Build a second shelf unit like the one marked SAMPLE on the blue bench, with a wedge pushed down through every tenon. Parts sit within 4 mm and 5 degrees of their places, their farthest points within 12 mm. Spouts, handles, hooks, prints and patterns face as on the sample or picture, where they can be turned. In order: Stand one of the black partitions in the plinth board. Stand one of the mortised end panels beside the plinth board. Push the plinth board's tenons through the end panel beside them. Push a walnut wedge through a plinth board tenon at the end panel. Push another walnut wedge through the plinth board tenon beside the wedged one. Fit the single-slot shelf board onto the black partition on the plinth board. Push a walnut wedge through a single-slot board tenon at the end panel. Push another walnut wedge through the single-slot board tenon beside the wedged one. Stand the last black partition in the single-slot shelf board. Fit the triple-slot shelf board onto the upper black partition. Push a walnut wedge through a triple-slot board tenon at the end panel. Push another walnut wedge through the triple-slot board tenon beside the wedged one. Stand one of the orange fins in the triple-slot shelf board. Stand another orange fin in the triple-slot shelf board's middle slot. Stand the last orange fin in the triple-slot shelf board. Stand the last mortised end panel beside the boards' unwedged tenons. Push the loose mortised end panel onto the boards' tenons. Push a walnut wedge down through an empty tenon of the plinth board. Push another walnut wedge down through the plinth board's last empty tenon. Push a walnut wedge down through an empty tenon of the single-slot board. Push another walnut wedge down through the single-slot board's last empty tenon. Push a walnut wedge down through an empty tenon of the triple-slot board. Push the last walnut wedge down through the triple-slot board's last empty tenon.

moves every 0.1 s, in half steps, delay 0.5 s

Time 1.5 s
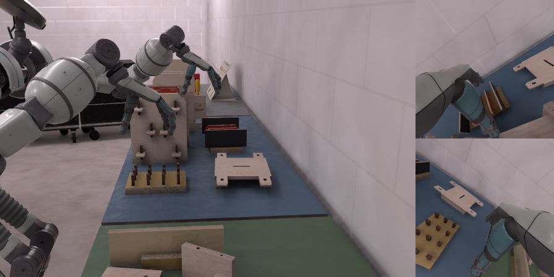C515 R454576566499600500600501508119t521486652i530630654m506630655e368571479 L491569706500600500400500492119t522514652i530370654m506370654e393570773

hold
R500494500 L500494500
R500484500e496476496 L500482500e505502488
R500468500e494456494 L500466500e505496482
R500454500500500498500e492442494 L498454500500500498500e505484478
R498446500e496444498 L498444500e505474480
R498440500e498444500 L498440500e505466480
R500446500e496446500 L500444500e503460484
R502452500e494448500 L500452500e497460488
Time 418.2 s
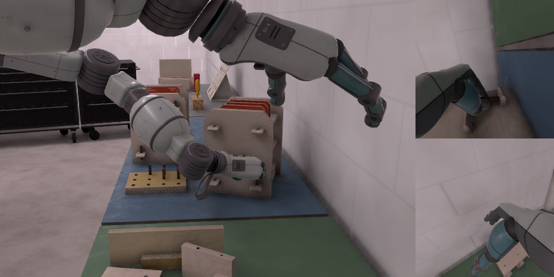C515 R543525397543572555578501438119t521486652i534629654m509630655e393486339 L539615573535539585406516532000t520452652i524429655m509444579e414534590

hold
hold
hold
Lt503484495
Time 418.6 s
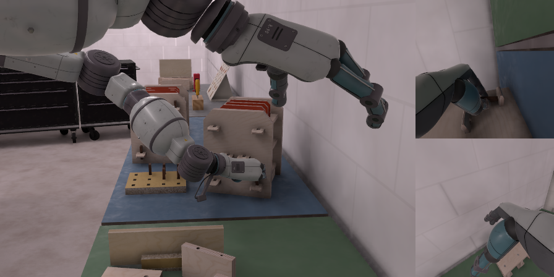C515 R544525397543572555578501438119t521486652i534629654m509630655e393486339 L539616574536539585407516532000t523453653i525429655m509444579e414535591

hold
hold
Lt501490497i501510496
Lt500498499i500502499
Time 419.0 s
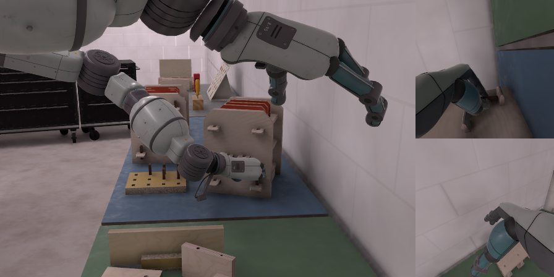C515 R544525397543572555578501438119t521486652i534629654m509630655e393486339 L539616574535539585407516532000t524453653i525429655m509444579e414535591

Lt500501500i500499500
hold
Li500499500
Lt500501500i500499500
Lt500502500i500498500
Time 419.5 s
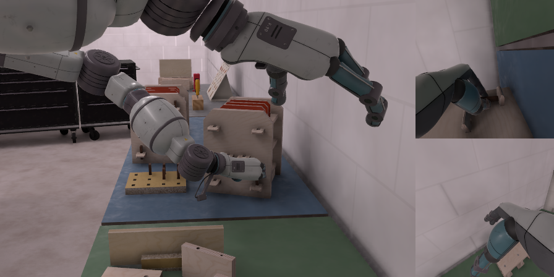C515 R544525397543572555578501438119t521486652i534629654m509630655e393486339 L539616574535539585406516532000t524454653i525429655m509444579e414535591

Li500498500
hold
Lt499502500m500499504
L500494500i499500500m500502508
L500476500t498501500i499500500m500501505
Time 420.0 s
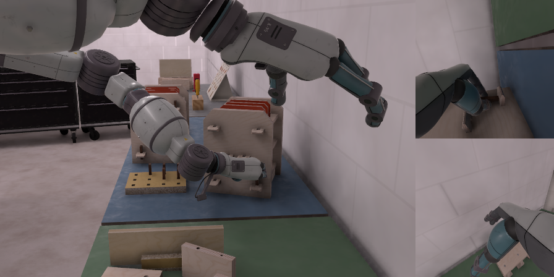C515 R544525397543572555578501438119t521486652i534629654m509630655e393486339 L539616574536539585407516532000t524456653i525427655m509444579e414535591

L500458498498500500500t499497500i500502500m500501510
L498454496496500502500t499495500i501504500
L498466494494500504500t499495500i500505500
L498482496494500506500t499495500i500505500
L500492496494500504500t498495500i500505500
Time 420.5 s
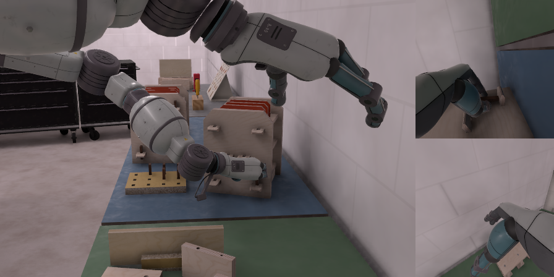C515 R544525397543572555578501438119t521486652i534629654m509630655e393486339 L539614574536539585407516532003t523459653i524425655m509446585e414534591

Lt498494499i501505500
Lt497497499i500502500
Lt498493497i502508497m500500498
L498502502500500502500t498496499i501505499m500501496
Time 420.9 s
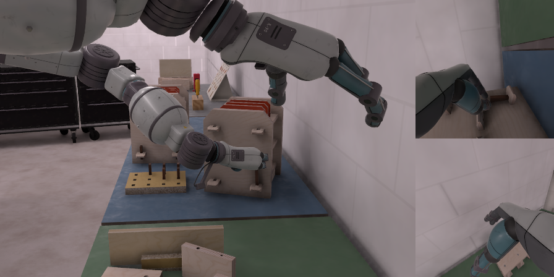C515 R544525397543572555578501438119t521486652i534629654m509630655e393486339 L538608573535542584406516531000t524455654i524429655m509446592e413530595

hold
Lm500500496
Lt498496499i501505498m500500497
L502508504t498497499m500499498
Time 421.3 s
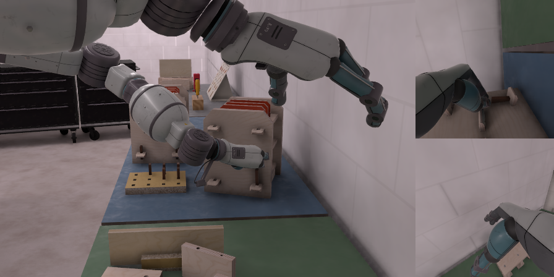C515 R544525397543572555578501437119t521486652i534629654m509630655e393486339 L539607572535544583406515531000t524450653i525432655m509445592e413529595

L502516506i500504499e502502494
L502522508
L500518506
L500522508t500494498i502508498
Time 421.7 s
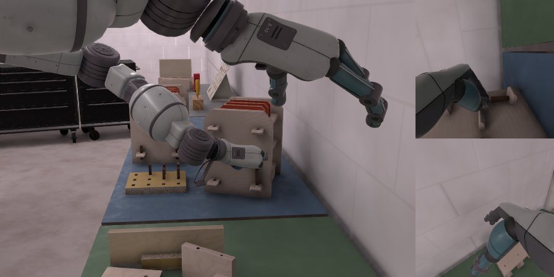C515 R544525397543572555578501438119t521486652i534629654m509630655e393486339 L538607572534544583406515531000t524449654i525433656m509446588e413529595

L499528510
L499532510t501494498
L497536510t501494498i501509497
L499536510
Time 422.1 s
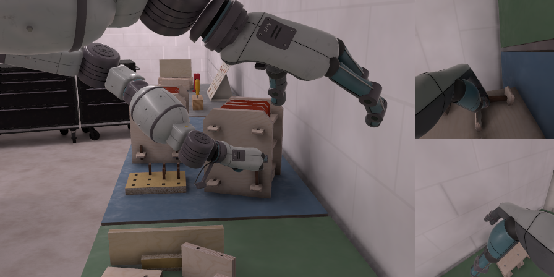C515 R544525397543572555578501438119t521486652i534629654m509630655e393486339 L539609573534544583406515531000t522449653i525433656m509445586e414530594

Lt508493499i502512497
Lt512492499i502513496m500500499
Lt512490499i502513496
L502516506t512489498i502514495m500500498
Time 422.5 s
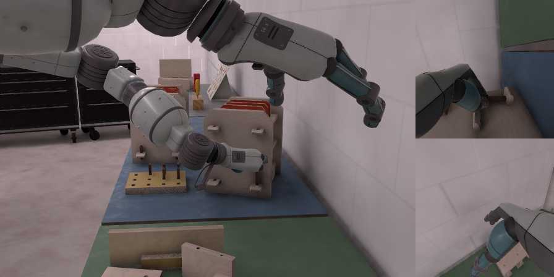C515 R543525397543572555578501437119t521486652i534629654m509630655e393486339 L539611573535544583406516531000t518449653i525431656m509445586e414531593

hold
Lt512488497i503516495m500500498
L502514504t512487497m500500498
L506512502t512486497i503518494m500500497
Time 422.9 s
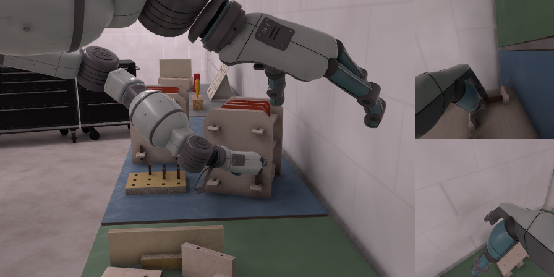C515 R543525397543572555578501438119t521486652i534629654m509630655e393486339 L539613574534544583406515531000t510449652i524431656m509445586e413533593

L508508500
L508506498t512486496i503518493m500499498
L506502498
L504496498
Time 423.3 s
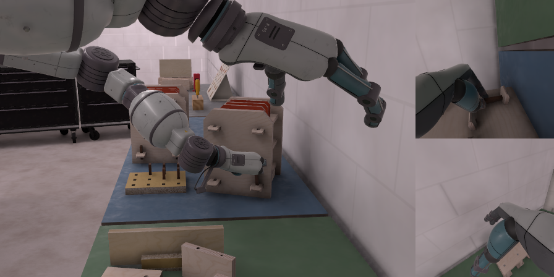C515 R543525397543572555578501438119t521486652i534629654m509630655e393486339 L538613574534544583406515531000t510448652i525431656m509445584e413533593

L502492498t511485495m500500498
L500486496
L496482496
L492484498t505484495i501514495e500484508
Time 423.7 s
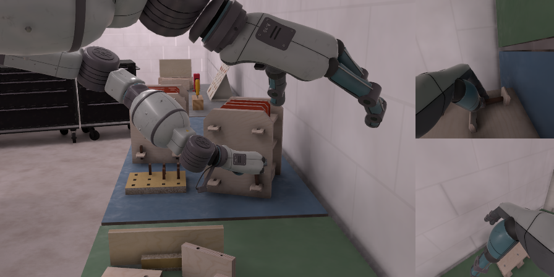C515 R544525397543572555578501438119t521486652i534629654m509630655e393486339 L540612574534544583406515531000t511446652i526436655m509444581e414532593

L490494501t507491497i501509496e500488508
L492500502t507494499i500507498m500500501
Lt507504502i498496501m500501505
L498504504m500501509
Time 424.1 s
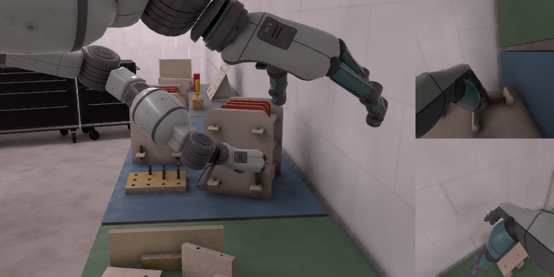C515 R544525397543572555578501438119t521486652i534629654m509630655e393486339 L540610573534544583406515531000t516444651i527440654m509444579e414532593

Li499496501m500501509
Lm500500507
Lt508503501i500497501m500500505
Li500496501
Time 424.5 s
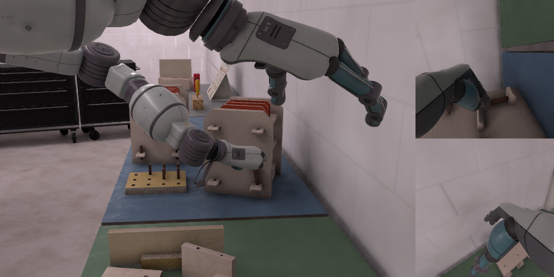C515 R544525397543572555578501437119t521486652i534629654m509630655e393486339 L539608572534544583406515531000t513445652i526440654m509444579e414529595

Lt507504501
Li500497501m500500501
Lt506505501i500496501
hold
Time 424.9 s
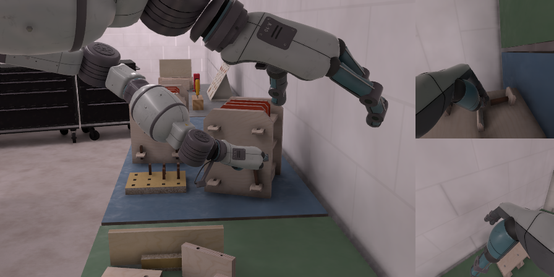C515 R544525397543572555578501437119t521486652i534629654m509630655e393486339 L539608572534544583406515531000t513446652i526438654m509446590e414529595

Lt506505501i501497501
hold
Lt505503501m500500499
Lt504502501i501500500m500500497
L498504502
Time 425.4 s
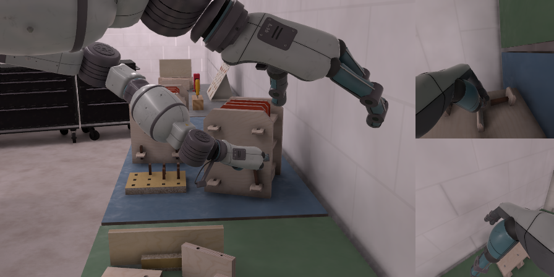C515 R544525397543572555578501437119t521486652i534629654m509630655e393486339 L539608572534544583406514531000t514445651i526437655m509446592e414529595

L502506496t503508501i500496500m500500499
L503508486t502516501i499488501m500500502
L499510480t502518501i498482501m500500503
L493512482t501512501i498487500
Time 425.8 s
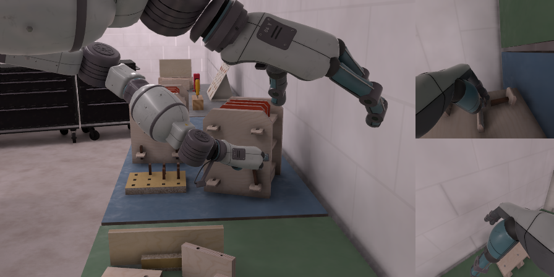C515 R544525397543572555578501438119t521486652i534629654m509630655e393486339 L539608573534544583406514531000t516446650i528434656m509446592e414529595

L489522489i498494500
L490526499t501501501i498500499
L497522512
L505512520t501499500i499505499
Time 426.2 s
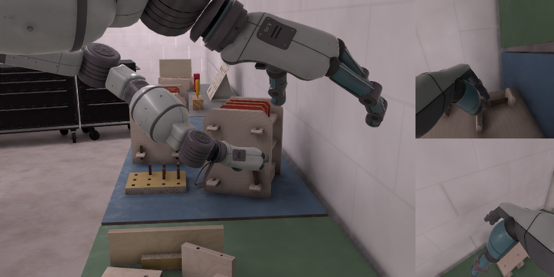C515 R544525397543572555578501438119t521486652i534629654m509630655e393486339 L539609572534544583406515531000t519454651i528431656m509446591e414530594

L507508520t501496500i500505500
L507508516i500505500
L508504508i500505500
L506500500t501497501i500506500
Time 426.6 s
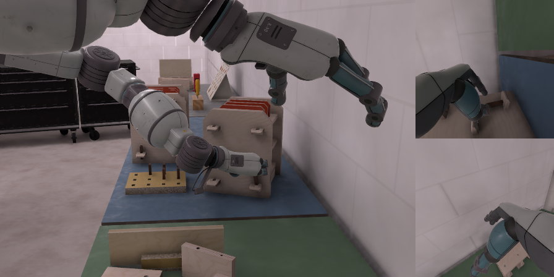C515 R544525397543572555578501438119t521486652i534629654m509630655e393486339 L537613569534544583406515531013t520465652i525418656m509446593e414533593

Lt501502501i500506500
L502500500t501501500i500506500
Li500506500
Lt500493499i500503499
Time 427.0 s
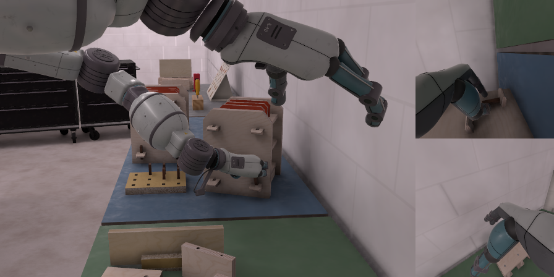C515 R544525397543572555578501438119t521486652i534629654m509630655e393486339 L539615573534544583406515531007t521462653i525424655m509446593e413534593

Lt501488498i501506497m500500497
Lt502484496i502510495m500501496
Lt502485496i502511496
Li502512496m500500496
